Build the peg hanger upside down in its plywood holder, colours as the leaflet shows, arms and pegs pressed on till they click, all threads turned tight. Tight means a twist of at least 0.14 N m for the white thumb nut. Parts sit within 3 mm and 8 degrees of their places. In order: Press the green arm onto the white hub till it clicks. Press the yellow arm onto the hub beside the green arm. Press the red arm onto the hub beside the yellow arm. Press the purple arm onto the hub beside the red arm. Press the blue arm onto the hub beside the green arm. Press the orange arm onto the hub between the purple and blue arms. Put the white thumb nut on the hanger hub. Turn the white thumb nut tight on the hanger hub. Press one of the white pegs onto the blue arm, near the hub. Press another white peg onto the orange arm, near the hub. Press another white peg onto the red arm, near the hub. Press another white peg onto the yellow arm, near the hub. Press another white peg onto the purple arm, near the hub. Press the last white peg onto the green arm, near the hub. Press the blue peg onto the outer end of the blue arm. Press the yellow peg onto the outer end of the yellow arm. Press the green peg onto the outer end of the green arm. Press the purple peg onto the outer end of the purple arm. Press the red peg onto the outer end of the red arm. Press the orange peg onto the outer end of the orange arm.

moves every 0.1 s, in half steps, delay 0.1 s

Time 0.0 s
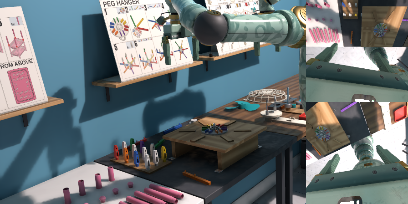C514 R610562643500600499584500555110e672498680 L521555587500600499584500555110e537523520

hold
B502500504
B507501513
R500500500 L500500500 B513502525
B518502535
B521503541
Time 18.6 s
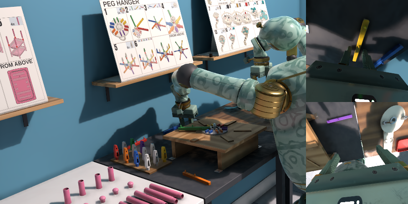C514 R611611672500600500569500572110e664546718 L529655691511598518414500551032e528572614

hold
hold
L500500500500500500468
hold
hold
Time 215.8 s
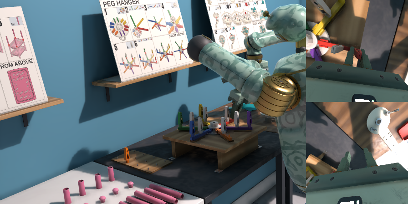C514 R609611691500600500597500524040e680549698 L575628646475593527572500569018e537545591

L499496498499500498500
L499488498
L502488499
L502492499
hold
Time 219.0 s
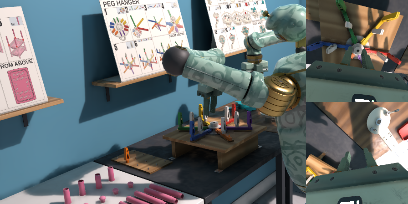C514 R609611691500600500597500524040e680549698 L541616622491599513574498567028e512552548

L396522463
L395524468
L393526478
L390528485500498500500
L390528490
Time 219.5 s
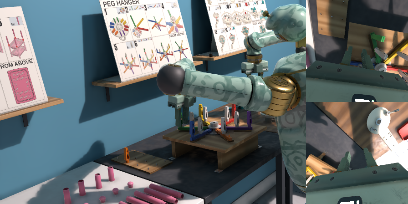C514 R609611691500600500597500524040e680549698 L515622614491599511574499567028e509560536

L391528494499498503500
L391528494500498504500
L391528494501498502500
L390528492503498501500
L390528492503498503500
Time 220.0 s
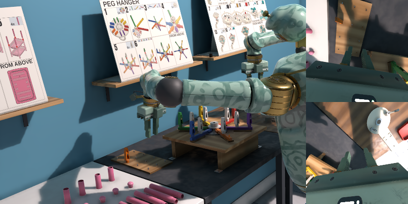C514 R609611691500600500597500524040e680549698 L482630612491599511573499568028e507571536

L401526492502498506500
L422522494502498506500
L449512497
L478504498
hold
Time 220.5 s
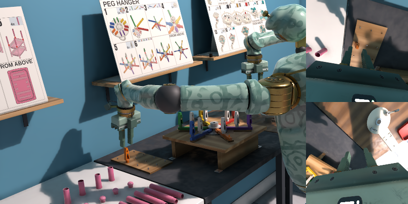C514 R609611691500600500597500524040e680549698 L462636610489599512573499569028e507575542

hold
L504510505501498502500
L506526508
L505548507
L501562502499500503500
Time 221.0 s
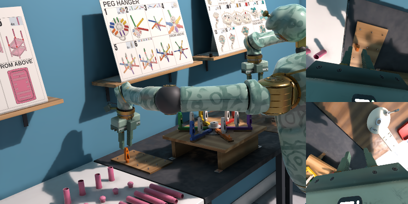C514 R609611691500600500597500524040e680549698 L462640611488598513572500569028e507578543

L498558501500500504500
L500544500
L500524500501500502500
L500512500501500502500
hold
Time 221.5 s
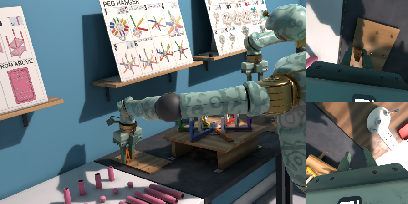C514 R609611691500600500597500524040e680549698 L461652612486598512572502569028e507583544

hold
L502498499
hold
L502498499500500500472
hold
hold
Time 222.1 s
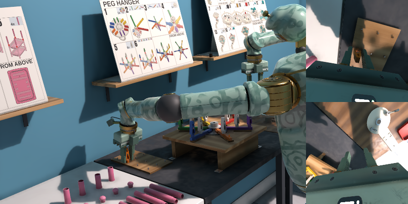C514 R609611691500600500597500524040e680549698 L461653612485598513572502569018e507583544

hold
L500496500
L504484498501502502500
L513470495501508502500
L538462482500532500500e497476458
L562464472499556498500
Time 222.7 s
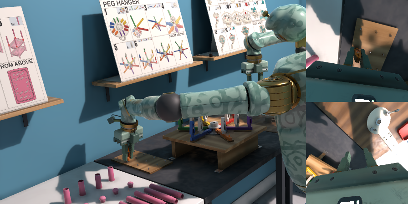C514 R609611691500600500597500524040e680549698 L464649611485598514576502565018e507580539

L575468467499570498500
L581472466499580498500
L583474465499584498500
L582476463499586498500
L580476464497588499500
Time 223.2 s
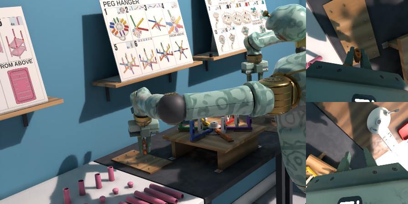C514 R609611691500600500597500524040e680549698 L485641602498598520600502500018e509579521

L580476464497586499500e510492461
L580476462499586498500e509490466
L581476460499586498500
L581476460497586499500
L582476463497584499500
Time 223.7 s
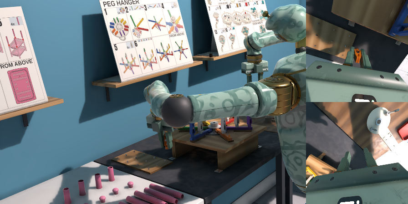C514 R609611691500600500597500524040e680549698 L506634592512598514569502428018e511577512

L582476468497584499500
L582476474497586499500
L583476481498588501500
L584478489498586501500
L583478496497586499500
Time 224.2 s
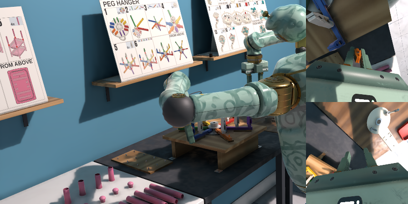C514 R609611691500600500597500524040e680549698 L529627586517599501496502400018e511576514

L583478502497584499500e485478558
L588480509498578501500e485474573
L591482516500568500500e488482590
L578488520500544500500
L558494519499522498500
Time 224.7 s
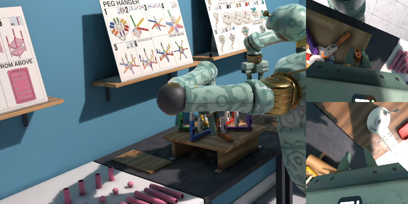C514 R609611691500600500597500524040e680549698 L552622588512599489432500427018e507571534

L535498511
hold
hold
hold
L506500500499500498500
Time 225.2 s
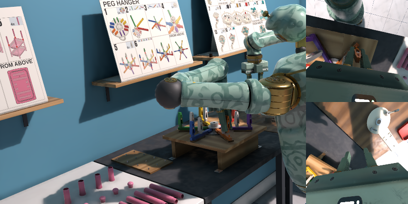C514 R609611691500600500597500524040e680549698 L558622590512598488428500431018e507570539

L510504498500498496500
L507506497
L504508498
L502510499
L502512499
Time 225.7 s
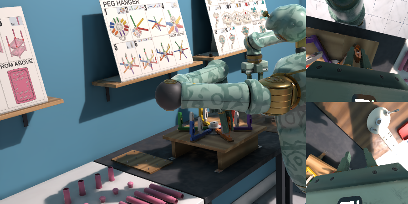C514 R609611691500600500597500524040e680549698 L560624590515598488429502430018e507572539

L500514500
L500516500
L498520501
L498522501
L498514501
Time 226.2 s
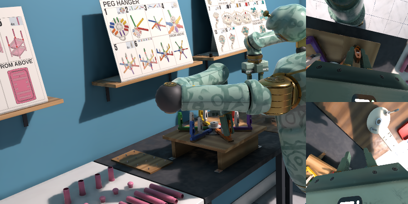C514 R609611691500600500597500524040e680549698 L560626589515598488429502430018e507574539

L498506501
L498496501
L498488501
L500488500
hold
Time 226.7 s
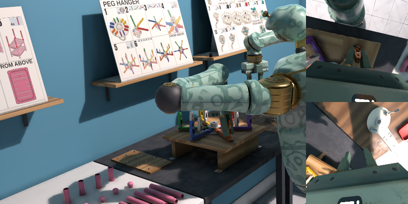C514 R609611691500600500597500524040e680549698 L560626589515598488429502430018e507574539

L500498500
hold
hold
L500504500
L500510500
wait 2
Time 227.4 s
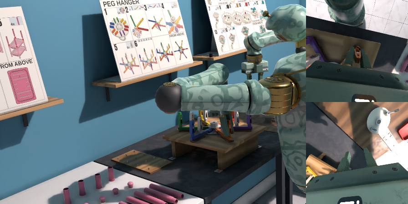C514 R609611691500600500597500524040e680549698 L560627589515598488429502430018e507574539

hold
L498500501500500500510
hold
hold
hold
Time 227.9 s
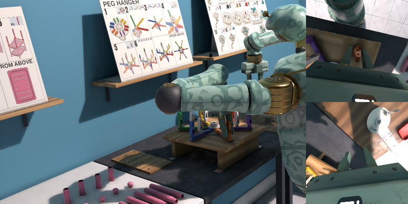C514 R609611691500600500597500524040e680549698 L560627590515598488429502430028e507574539

L502490499
L502474499
L497460503503500501500
L492454508505502502500
L489448509505502502500
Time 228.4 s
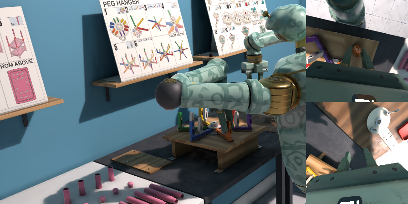C514 R609611691500600500597500524040e680549698 L559619591514598490428503430028e507569538

L483442511508502503500
L475434513510500504500
L465426510511500506500
L456440499511502506500
L449472482509500507500
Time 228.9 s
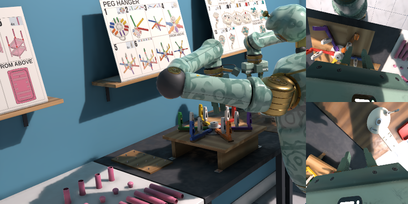C514 R609611691500600500597500524040e680549698 L550602593509600499427506432028e509561532

L440504465505500507500
L432528451500500506500
L424530443500498506500
L417516441500498506500
L414508440498498505500
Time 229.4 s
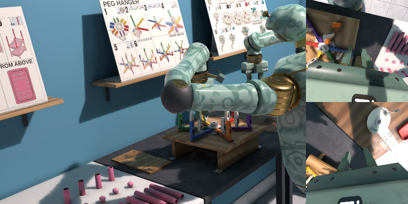C514 R609611691500600500597500524040e680549698 L531606580504600502428504431028e513569510

L416512440498500505500
L415516438498500505500
L414516439498498505500
L423514445
L440510456
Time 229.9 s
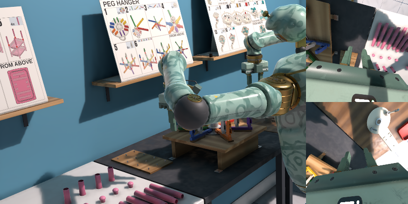C514 R609611691500600500597500524040e680549698 L508610564501600501428502430028e520575495

L462506472
L484502487499500503500
hold
hold
hold
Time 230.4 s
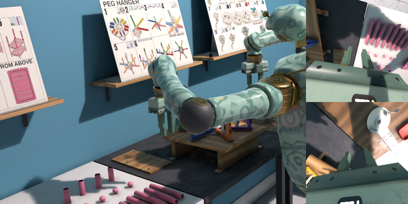C514 R609611691500600500597500524040e680549698 L503611560500600501428500430028e522576492

hold
hold
hold
hold
hold
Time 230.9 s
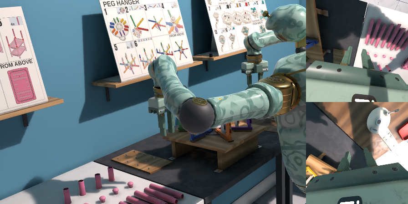C514 R609611691500600500597500524040e680549698 L503611560500600501428500430028e522576493

hold
hold
hold
hold
hold
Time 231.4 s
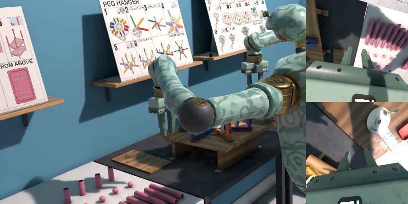C514 R609611691500600500597500524040e680549698 L503611560500600501428500430028e522576493

done
